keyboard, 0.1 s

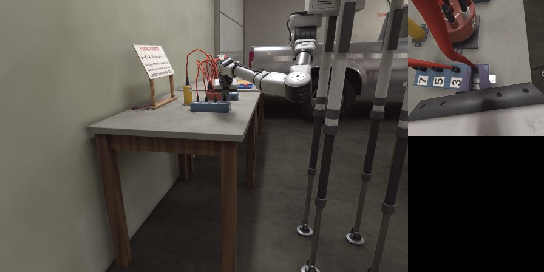R 102 230 1349, 1 75 66, 100 1 -3, 14. Base. Camera 1102, -1 31 95, 100 3 0

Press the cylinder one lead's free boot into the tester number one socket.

> f4 x14
